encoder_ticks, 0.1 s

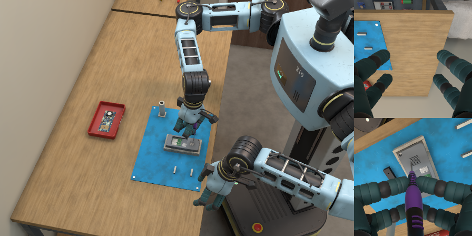R joints 85 27 -86 106 -97 91 -138, 426 -40 87, 5 1 -100, 80 60 4, 3, tips 18 -10 107, 19 9 108, -19 5 109, -19 -5 109. L joints 124 67 -116 118 97 -70 -70, 479 233 178, 31 -17 -94, 49 87 0, 58, tips 19 37 131, 19 -36 131, -19 -37 131, -19 36 131. Torso joints 653. Base. Camera 707 680 1135, -19 -59 -79, -95 31 0
3014,2355,1065,3257,944,3089,481,3,18,-10,107,19,9,108,-19,5,109,-19,-5,109,3460,2809,732,3394,3151,1251,1256,58,19,37,131,19,-36,131,-19,-37,131,-19,36,131,653,0,0,2048

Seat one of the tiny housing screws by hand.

3016,2364,1060,3280,953,3079,245,0,18,-1,100,25,-7,92,-19,-13,92,-19,13,92,3460,2809,732,3394,3150,1251,1256,58,19,37,132,19,-37,131,-19,-37,131,-19,37,131,653,0,0,2048
